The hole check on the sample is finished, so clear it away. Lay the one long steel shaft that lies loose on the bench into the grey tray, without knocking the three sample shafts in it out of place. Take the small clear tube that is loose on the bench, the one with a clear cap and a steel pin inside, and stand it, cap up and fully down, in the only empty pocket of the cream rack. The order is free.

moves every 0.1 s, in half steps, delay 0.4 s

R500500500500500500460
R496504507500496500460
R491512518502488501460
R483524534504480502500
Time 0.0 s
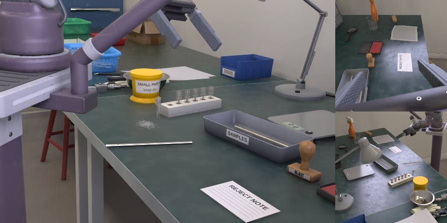C517 R518530473550557435427487433110e462440489

R476534548505472503500
R469540561504464504460
R467544566504460504470
R465546570506458505500
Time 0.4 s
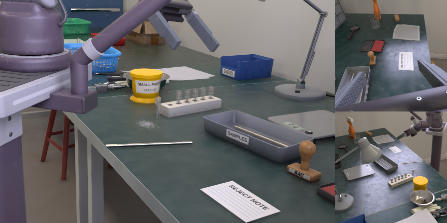C517 R517531475553558438430488429104e461440489

R464546571506458505500
R464546571506458505500
R464546571507460504500
R462546570508458506500
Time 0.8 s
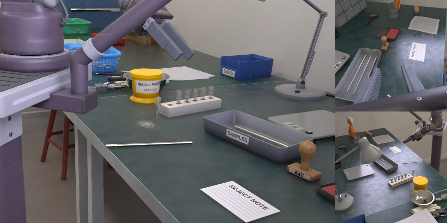C517 R511539487565560454449488414042e455442492

R459546571508458506500
R460546570506458505500
R459546571506458505500
R459546571506458505500
